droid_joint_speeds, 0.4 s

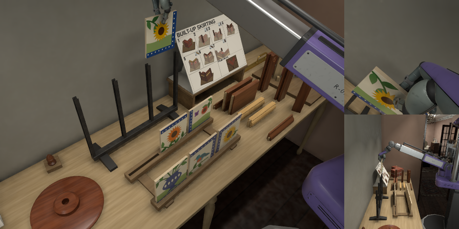R joints -26 110 273 -6 -74 7, 786 362 518, 1 -2 -100, 95 32 0, 3, tips 15 37 122, 23 55 121, 8 56 123, -8 29 71, -16 29 63. Torso joints 708. Base. Camera -88 702 904, 67 -30 -68, -40 -92 0

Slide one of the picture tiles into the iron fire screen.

[0.05, -0.04, 0.007, 0.04, 0.05, -0.04, 1.00, 0.000, 0.000, 0.000, 0.000, 0.000, 0.000, 0.000, 0.000, 0.000, 0.000, 0.000, 0.000, 0.000, 0.000, 0.000, 0.000, 0.000, 0.000, 0.000]
